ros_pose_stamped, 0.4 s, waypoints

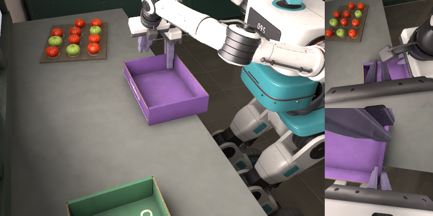R 405 -191 23, 1 0 -100, 11 -99 0, 9. L 508 -170 120, 6 -52 -85, -99 -11 -1, 12. Base. Camera 689 837 673, -19 -75 -63, -97 24 0
right_pose: {position: {x: 0.4048, y: -0.1914, z: 0.0233}, orientation: {x: -0.999, y: -0.053, z: -0.003, w: 0.002}}
right_gripper: {position: 0.0087}
left_pose: {position: {x: 0.5083, y: -0.1696, z: 0.1202}, orientation: {x: 0.717, y: -0.643, z: 0.202, w: 0.178}}
left_gripper: {position: 0.0119}
base: {forward: 0.0000, left: 0.0000, turn_left: 0.000}

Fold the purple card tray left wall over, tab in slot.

right_pose: {position: {x: 0.4048, y: -0.1914, z: 0.0533}, orientation: {x: -0.998, y: -0.055, z: 0.002, w: -0.001}}
right_gripper: {position: 0.0000}
left_pose: {position: {x: 0.5035, y: -0.1065, z: 0.1702}, orientation: {x: 0.791, y: -0.538, z: 0.221, w: 0.192}}
left_gripper: {position: 0.0282}
base: {forward: 0.0000, left: 0.0000, turn_left: 0.001}
